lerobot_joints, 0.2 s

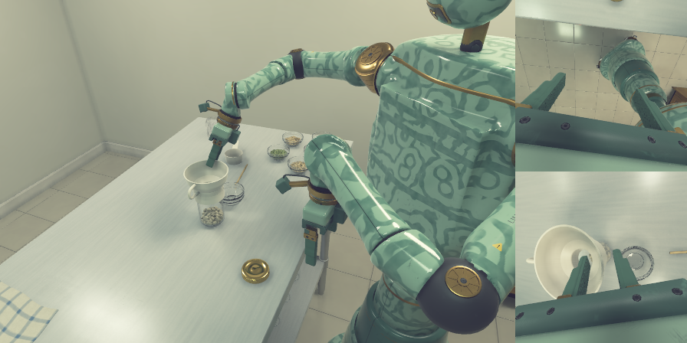R joints 50 76 -55 113 85 -79 -87, 464 -404 181, 44 -1 -90, -49 -84 -23, 36. L joints 72 19 -76 114 -152 130 172, 344 32 188, 0 -1 -100, -79 -61 1, 102. Torso joints 480. Camera 653 512 729, -28 -79 -54, -93 36 -4
{"right_j1.pos": 49.9, "right_j2.pos": 76.2, "right_j3.pos": -54.8, "right_j4.pos": 113.2, "right_j5.pos": 85.2, "right_j6.pos": -79.1, "right_j7.pos": -87.0, "right_grip.pos": 32, "left_j1.pos": 71.7, "left_j2.pos": 18.8, "left_j3.pos": -76.5, "left_j4.pos": 113.9, "left_j5.pos": -151.8, "left_j6.pos": 129.6, "left_j7.pos": 172.0, "left_grip.pos": 93, "t1.pos": 480.3}

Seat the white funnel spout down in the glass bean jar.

{"right_j1.pos": 51.7, "right_j2.pos": 79.8, "right_j3.pos": -53.4, "right_j4.pos": 117.3, "right_j5.pos": 89.5, "right_j6.pos": -81.9, "right_j7.pos": -85.3, "right_grip.pos": 32, "left_j1.pos": 71.7, "left_j2.pos": 18.8, "left_j3.pos": -76.5, "left_j4.pos": 114.0, "left_j5.pos": -151.8, "left_j6.pos": 129.6, "left_j7.pos": 172.0, "left_grip.pos": 93, "t1.pos": 480.4}
